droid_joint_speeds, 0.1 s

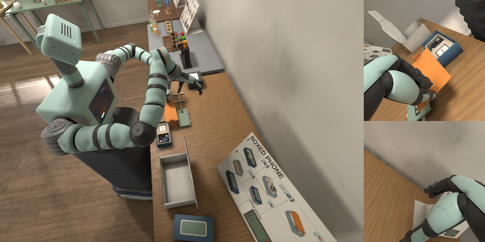R joints 97 20 -52 90 104 -134 127, 491 70 1155, 0 0 -100, 100 1 0, 81, tips 13 -10 103, 18 89 104, 3 90 105. L joints -2 74 -15 119 123 -60 -42, 313 276 874, -3 -18 -98, -28 95 -16, 0, tips 13 -33 105, 18 -45 106, 3 -44 106. Torso joints 273. Base. Camera 568 -499 1692, -14 59 -79, 99 11 -9

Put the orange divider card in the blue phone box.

[0.00, 0.00, 0.00, 0.00, 0.00, 0.00, 0.00, 0.00, 0.000, 0.000, 0.000, 0.000, 0.000, 0.000, 0.000, 0.000, 0.000, 0.45, -0.22, -0.55, 0.43, -0.81, 0.23, 0.91, 1.00, 0.000, 0.000, 0.000, 0.000, 0.000, 0.000, 0.000, 0.000, 0.000, 0.000, 0.000, 0.000, 0.00]
